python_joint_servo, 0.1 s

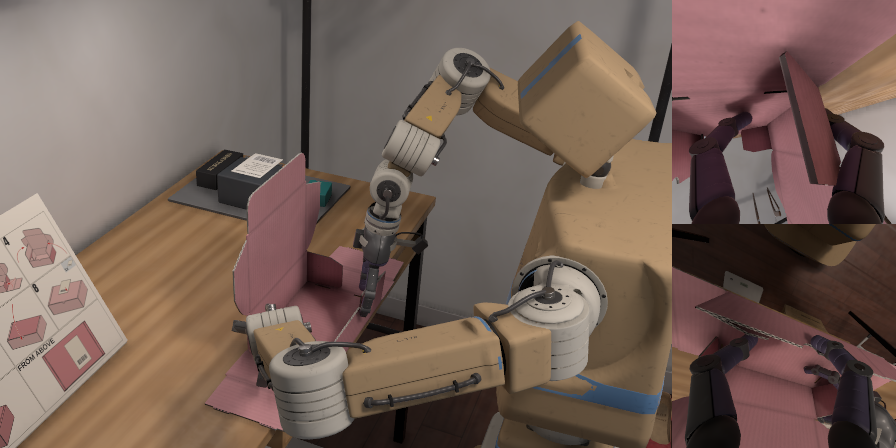R joints 118 -4 -107 96 -68 14 79, 380 -24 69, 14 4 -99, -37 93 -1, 63, tips 0 -39 146, 0 40 146. L joints 85 41 -102 98 -20 -2 -23, 509 91 24, 39 -70 -60, 92 36 18, 76, tips 0 47 146, 0 -46 145. Torso joints 400. Base. Camera -17 1110 897, 33 -81 -49, -92 -39 3
right.servo_j([2.053, -0.068, -1.870, 1.673, -1.180, 0.242, 1.374])
right.gripper.move(0.063)
right.move_thumb(0.000, -0.039, 0.146)
right.move_index(0.000, 0.040, 0.146)
left.servo_j([1.477, 0.712, -1.789, 1.702, -0.350, -0.033, -0.402])
left.gripper.move(0.076)
left.move_thumb(0.000, 0.047, 0.146)
left.move_index(0.000, -0.046, 0.145)
torso.move(0.400)
base.move(0.000, 0.000, 0.000)

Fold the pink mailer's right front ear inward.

right.servo_j([2.124, 0.037, -1.863, 1.738, -1.173, 0.290, 1.165])
right.gripper.move(0.061)
right.move_index(0.000, 0.039, 0.146)
left.servo_j([1.467, 0.707, -1.800, 1.703, -0.345, -0.062, -0.423])
left.gripper.move(0.075)
left.move_thumb(0.000, 0.045, 0.146)
left.move_index(0.000, -0.046, 0.146)
